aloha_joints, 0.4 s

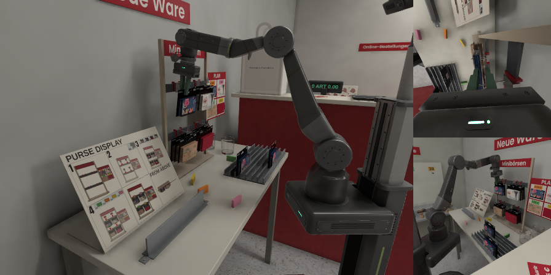R joints 20 37 41 -2 92 -80, 617 -280 414, 15 -9 -98, 85 -49 17, 14. Torso joints 523. Base. Camera 534 813 524, -2 -96 -29, -100 2 1
[0.349, 0.641, 0.715, -0.031, 1.613, -1.403, 0.13, 0.523, 0.000, 0.000, 0.000]

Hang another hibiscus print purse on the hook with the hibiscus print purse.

[0.334, 0.606, 0.687, -0.034, 1.675, -1.390, 0.13, 0.523, 0.000, 0.000, 0.000]
